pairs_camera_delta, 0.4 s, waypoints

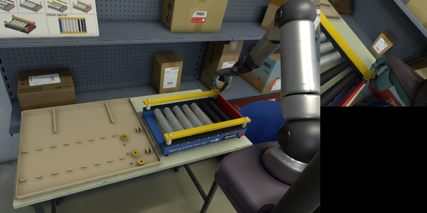R 300 -94 1171, -13 80 59, -67 -51 54, 19, tips 12 31 124, 24 66 125, 7 64 124, -10 40 62, -21 39 56. Base. Camera 710, 13 -80 -59

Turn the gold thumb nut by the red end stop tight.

position x=-2 y=+3 z=-2 rotation rx=-6.2 ry=+38.2 rz=+27.9 grip=-15 thumb thumb_x=+6 thumb_y=+13 thumb_z=-3 index index_x=-1 index_y=-3 index_z=-1 middle middle_x=+0 middle_y=-3 middle_z=-1 ring ring_x=+0 ring_y=+0 ring_z=-4 little little_x=+0 little_y=+0 little_z=-3 | base forward=+0 left=+0 turn_left=+0.0
